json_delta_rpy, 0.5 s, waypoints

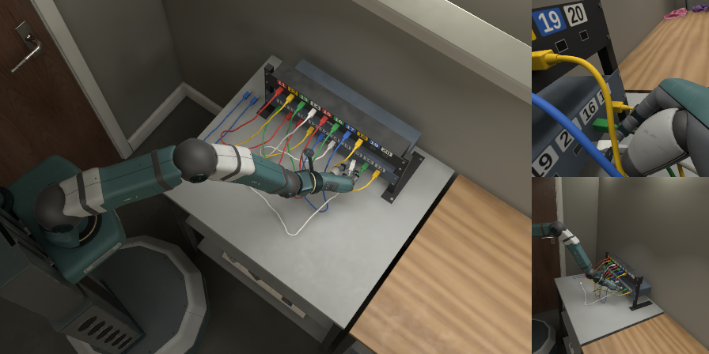R 754 -315 899, 79 22 -57, 26 -96 0, 2, tips 16 35 124, 16 59 126, 7 45 62. Base. Camera 129 -672 2480, 25 30 -92, 75 -66 -1

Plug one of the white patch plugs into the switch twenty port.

{"arm": {"position": {"x": 1.7, "y": 1.2, "z": -0.2}, "rotation": {"roll": 0.0, "pitch": -0.1, "yaw": 0.0}, "grip": 0.00, "thumb": {"thumb_x": 0.0, "thumb_y": 8.2, "thumb_z": -3.1}, "index": {"index_x": 2.0, "index_y": -9.0, "index_z": -3.0}, "middle": {"middle_x": 0.0, "middle_y": 0.0, "middle_z": -0.1}}}
